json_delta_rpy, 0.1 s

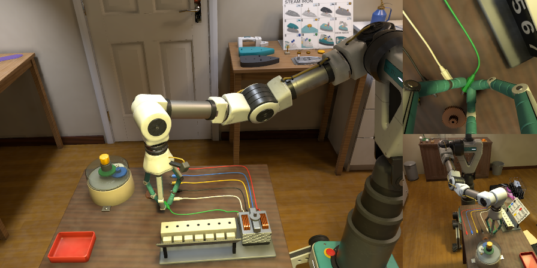R 677 92 10, 0 0 -100, 81 59 0, 5, tips 0 -13 198, 4 5 197, -4 5 197. Camera 506 773 719, 6 -83 -56, -100 -5 -4

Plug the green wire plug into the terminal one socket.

{"arm": {"position": {"x": -0.2, "y": 0.2, "z": 0.8}, "rotation": {"roll": 0.0, "pitch": 0.1, "yaw": 0.7}, "grip": 0.15}}
